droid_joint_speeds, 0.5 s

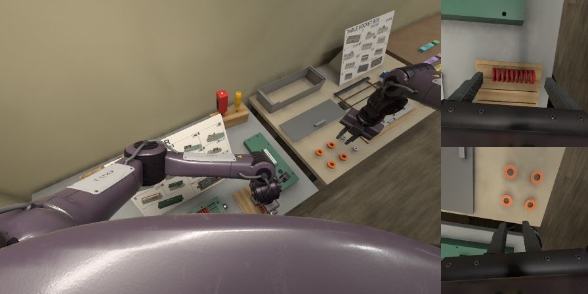R joints 91 63 -115 71 -67 8 -36, 496 -491 179, 0 0 -100, -71 -71 -1, 26. L joints 50 -5 -97 81 -65 -43 105, 287 -167 71, 10 -18 -98, -87 -49 0, 104. Torso joints 925. Base. Head 0 60. Camera 123 -5 769, 50 0 -87, 0 -100 0

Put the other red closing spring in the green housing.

[0.00, 0.00, 0.00, -0.01, 0.00, 0.00, 0.00, 0.77, -0.02, -0.01, -0.06, -0.09, 0.11, 0.02, -0.05, 0.05, 0.000, 0.000, 0.000, 0.000, 0.00, 0.00]
